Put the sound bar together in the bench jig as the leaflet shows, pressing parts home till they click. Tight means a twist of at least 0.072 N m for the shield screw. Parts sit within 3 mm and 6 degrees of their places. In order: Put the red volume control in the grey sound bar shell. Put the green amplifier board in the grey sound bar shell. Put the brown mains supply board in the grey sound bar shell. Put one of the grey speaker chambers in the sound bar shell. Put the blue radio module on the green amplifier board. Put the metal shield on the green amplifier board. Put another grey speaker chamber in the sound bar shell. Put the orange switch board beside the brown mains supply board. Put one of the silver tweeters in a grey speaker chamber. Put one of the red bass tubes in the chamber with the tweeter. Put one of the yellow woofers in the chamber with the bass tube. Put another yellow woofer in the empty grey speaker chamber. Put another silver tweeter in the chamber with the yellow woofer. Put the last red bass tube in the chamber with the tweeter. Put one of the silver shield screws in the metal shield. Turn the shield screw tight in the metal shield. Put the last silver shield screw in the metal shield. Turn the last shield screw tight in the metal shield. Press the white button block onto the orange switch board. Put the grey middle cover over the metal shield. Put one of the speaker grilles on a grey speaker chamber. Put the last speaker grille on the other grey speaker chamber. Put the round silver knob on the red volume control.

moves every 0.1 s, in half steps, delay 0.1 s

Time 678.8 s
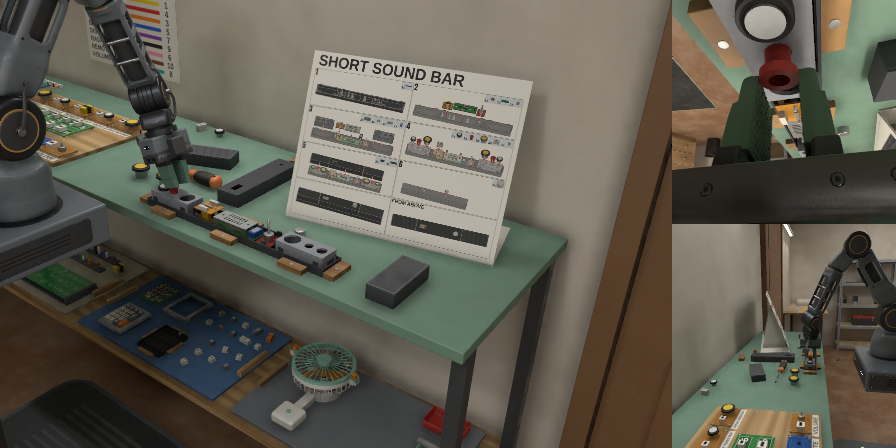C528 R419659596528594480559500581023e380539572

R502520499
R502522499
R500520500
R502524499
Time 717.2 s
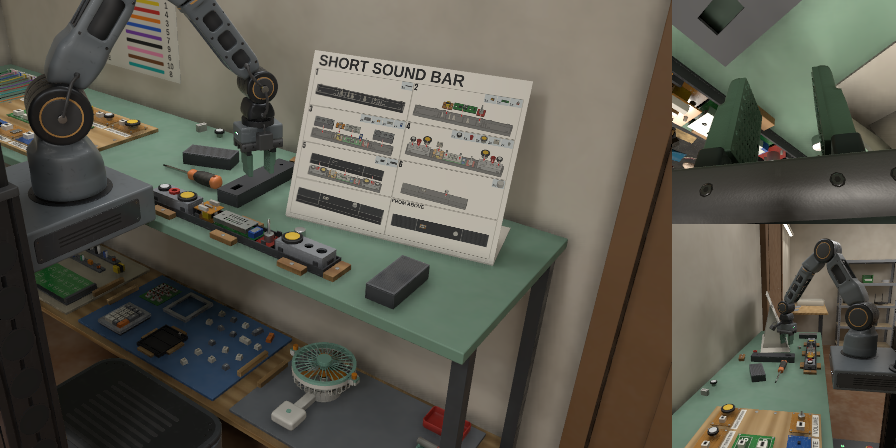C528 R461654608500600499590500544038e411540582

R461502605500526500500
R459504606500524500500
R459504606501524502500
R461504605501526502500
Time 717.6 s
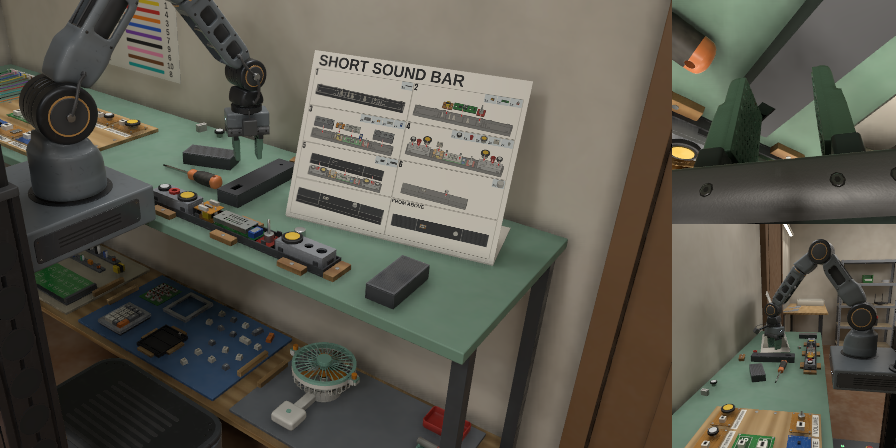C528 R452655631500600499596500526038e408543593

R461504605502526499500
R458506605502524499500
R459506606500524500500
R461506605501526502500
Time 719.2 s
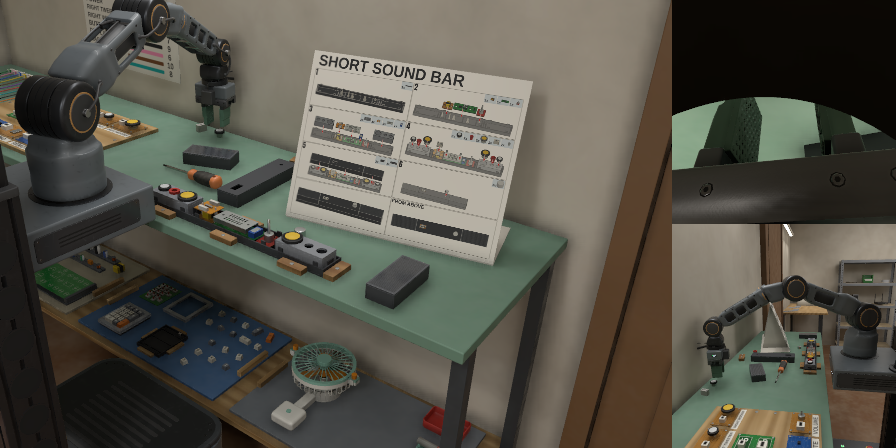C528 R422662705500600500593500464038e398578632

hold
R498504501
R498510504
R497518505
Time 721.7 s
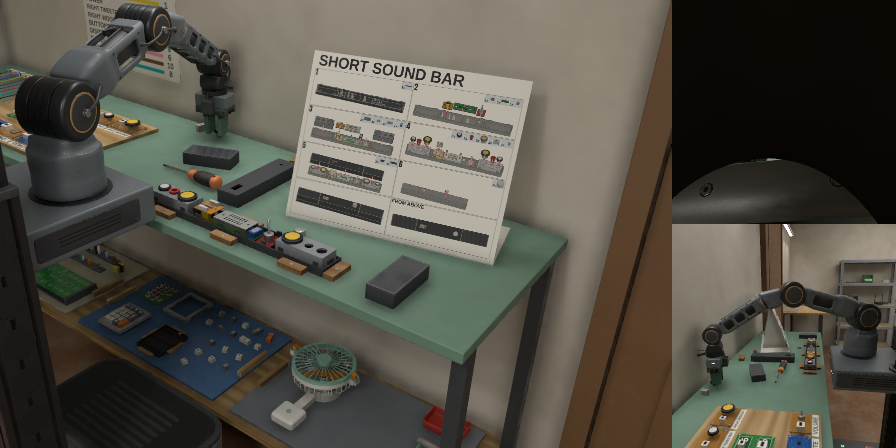C528 R422669707500600500594500465027e398583634

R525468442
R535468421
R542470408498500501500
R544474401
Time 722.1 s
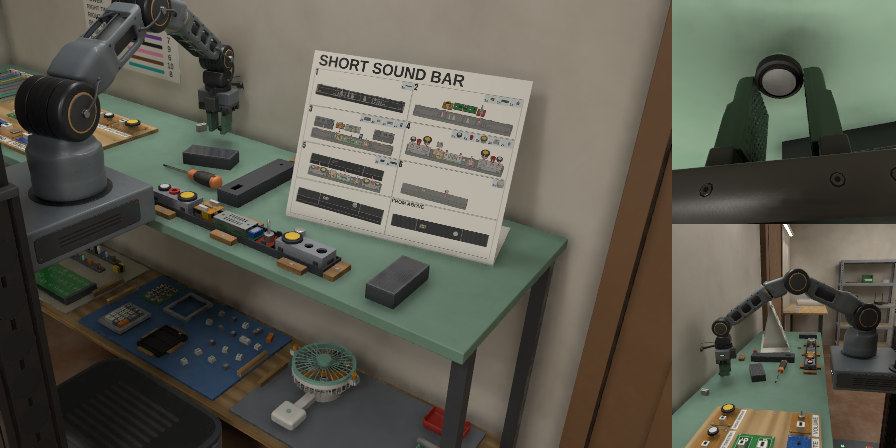C528 R427663695501600501594500465029e400570627

R544480398
R545484396
R545486396
R546488397
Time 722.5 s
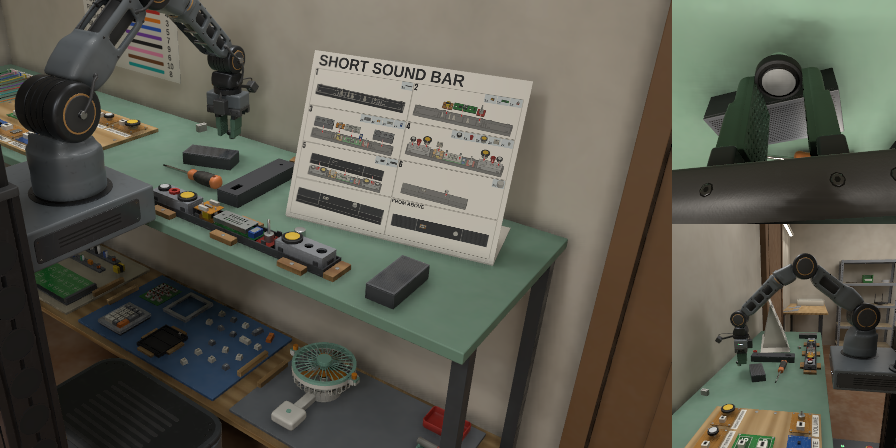C528 R436658673500600500594500465027e404556615

R546490397
R546490397
R546490397
R546492397
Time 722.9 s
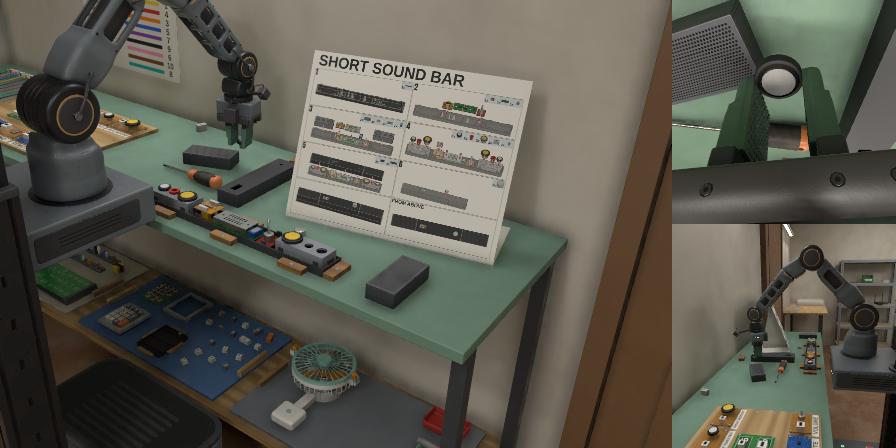C528 R446656651500600500594500465027e407548603

R546492397
R546492397
R546494397
R546496397
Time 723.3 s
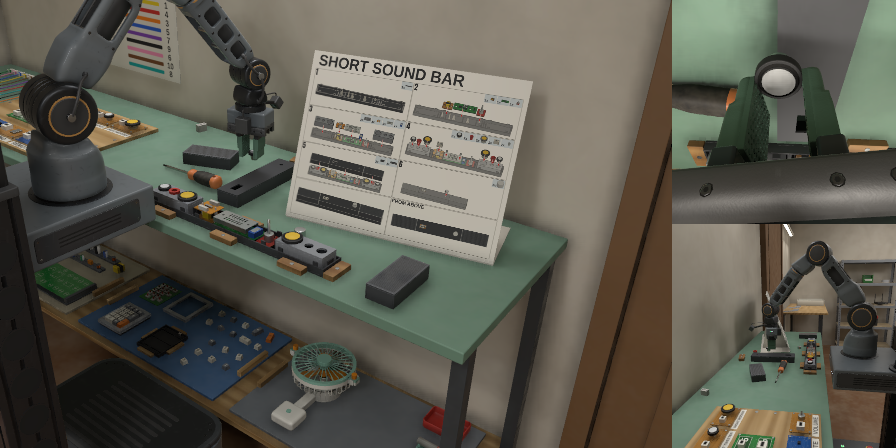C528 R455655632500600500594500465027e410543592

R546496397
R546496397500500500500
R548496396
R548498396
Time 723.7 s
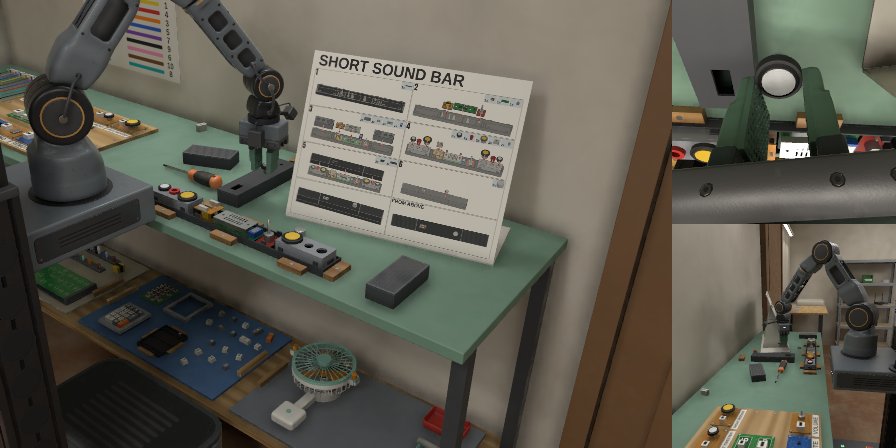C528 R466653607500600501594500465027e414542581

R548498396
R548500396
R549500397
R548502396
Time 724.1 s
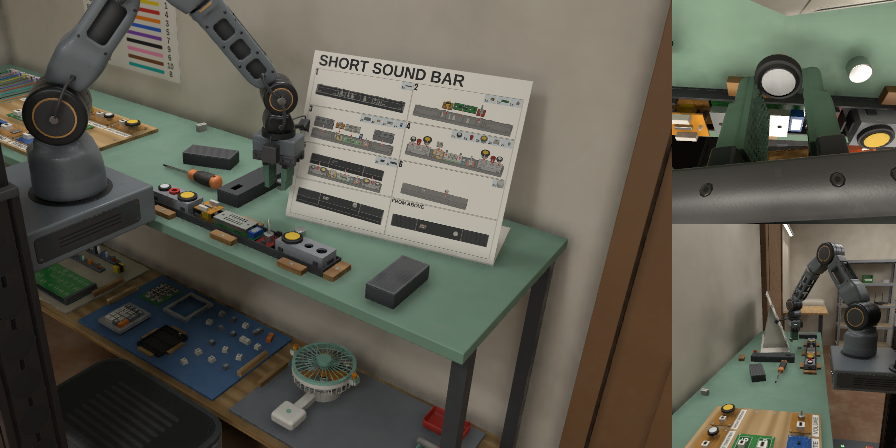C528 R476653584500600501594500465027e418542572

R548504396
R548506396
R549508397
R547512399
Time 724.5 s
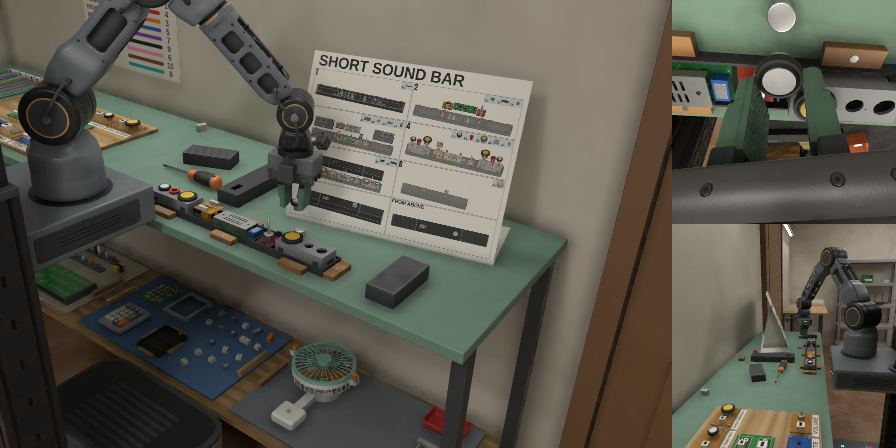C528 R486654562500600500594500465027e424546562

R545516406
R538520416
R529520436
R519516459
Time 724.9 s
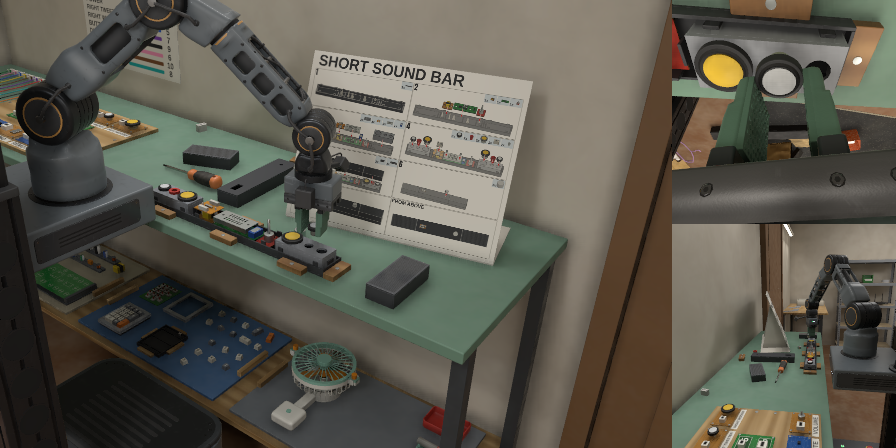C528 R495657542500600500594500465027e430553552

R512510480
R507504492
hold
hold
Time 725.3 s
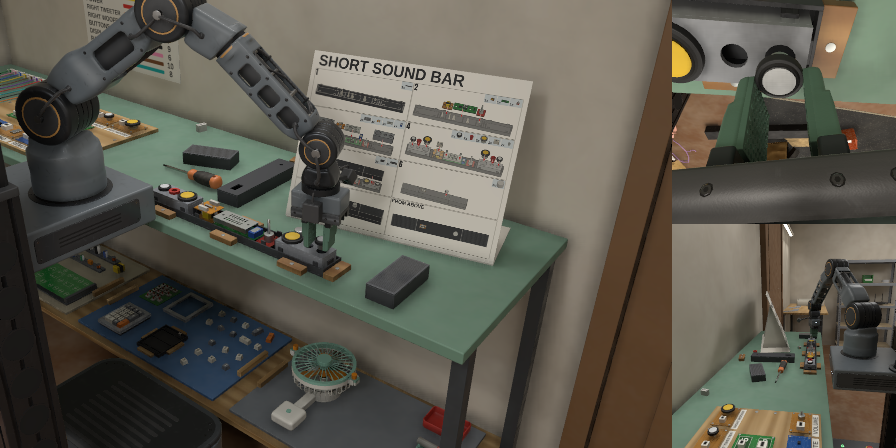C528 R498659536500600500594500465027e433557549

R500502500
hold
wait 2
R498500501
R498502501
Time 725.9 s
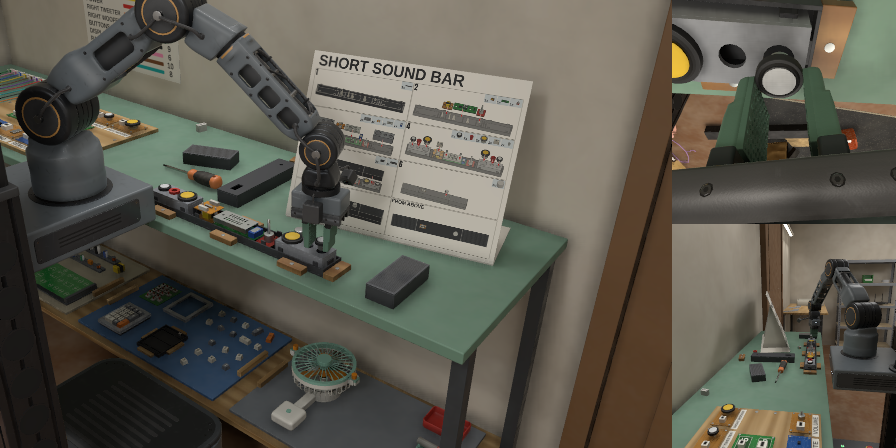C528 R498660536501600500594499465027e433557549

R498506501
R500508500
R500508500
R500506500
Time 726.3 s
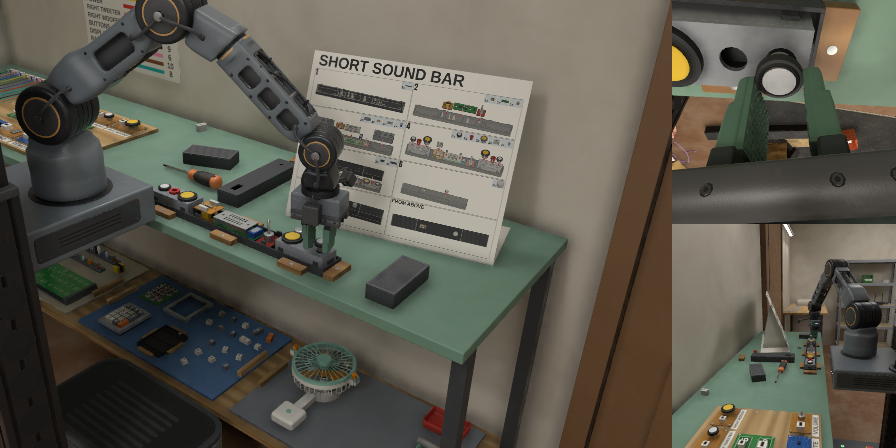C528 R498661536501600500594499465027e433557549

R500504500
R500502500
hold
hold
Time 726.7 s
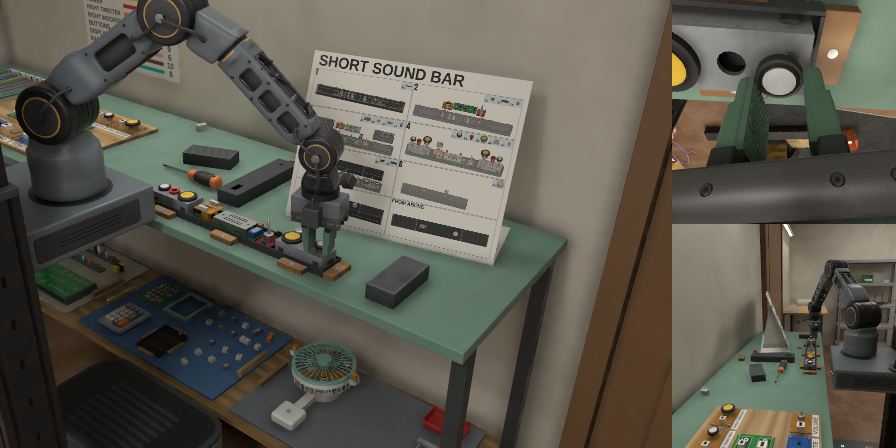C528 R498662536501600500594499465027e434558549

R500502500
R500506500
R500512500
R500516500
R500518500
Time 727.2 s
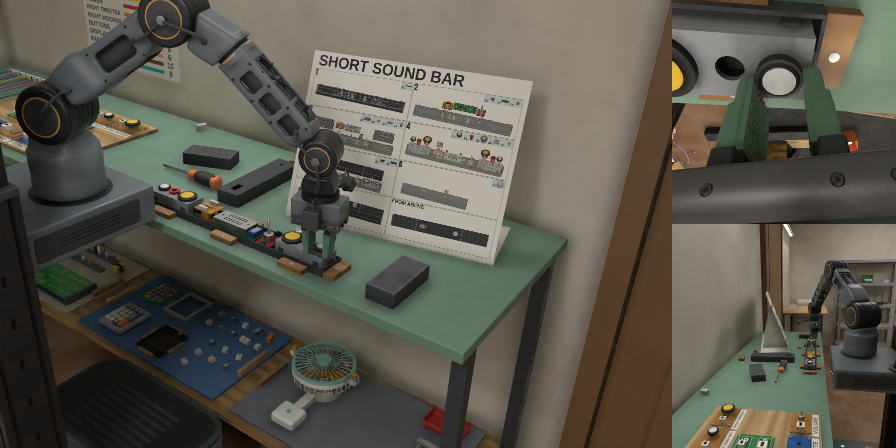C528 R498663536500600500594500465027e434559549

R500524500
R500530500
R498536501
R497536500
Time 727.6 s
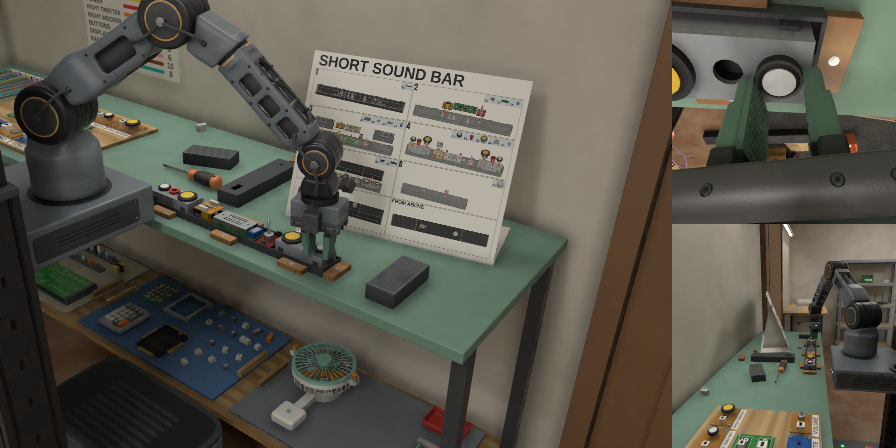C528 R498664536502600501594499465028e435559549

hold
R497526500
R497518500
R498510501
R498500501
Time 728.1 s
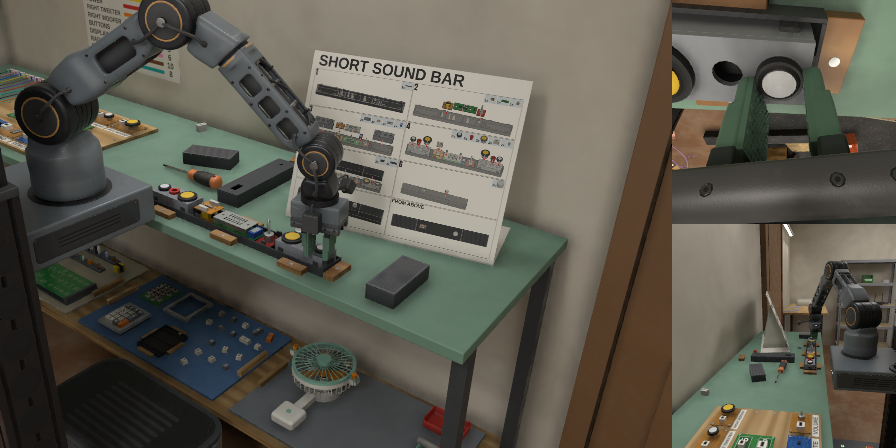C528 R498664536502600501593499465027e435559549

R498496501
R500494500
hold
R500498500
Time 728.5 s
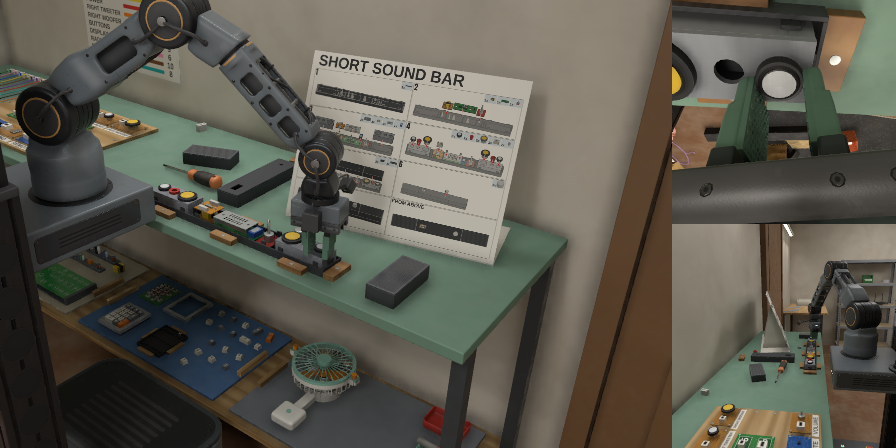C528 R498664536501600500594499465027e435559549

hold
hold
R500502500
R500504500
R500504500
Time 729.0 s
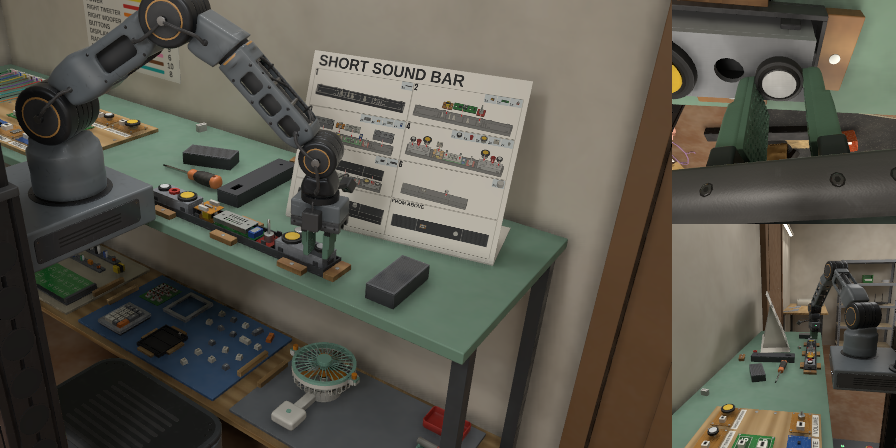C528 R498664536501600500594499465027e435559549

R499504498500500500510
R499504498500500500509
hold
hold
hold
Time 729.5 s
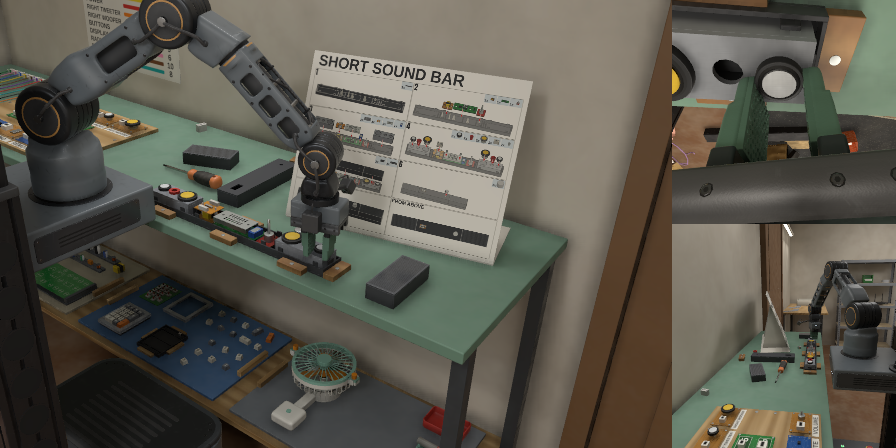C528 R498664536501600500594499465027e435559549

hold
hold
hold
hold
hold
